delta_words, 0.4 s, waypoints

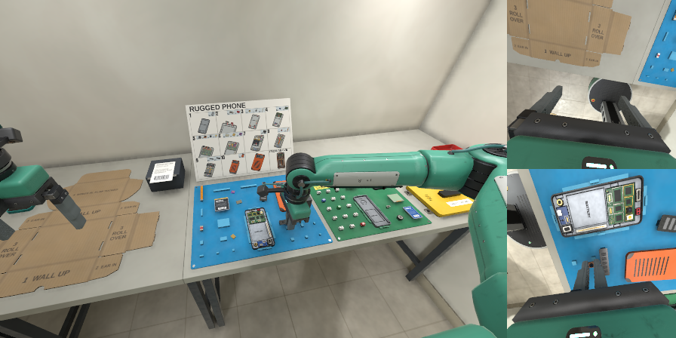R 113 517 377, -1 100 0, -20 0 98, 10. L -390 314 222, 0 100 0, 98 0 19, 110. Base. Camera 550, 0 62 78, 100 0 0

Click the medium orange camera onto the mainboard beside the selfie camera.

R left 79 away 42 tipaway 0 close 3 L right 0 B500500500
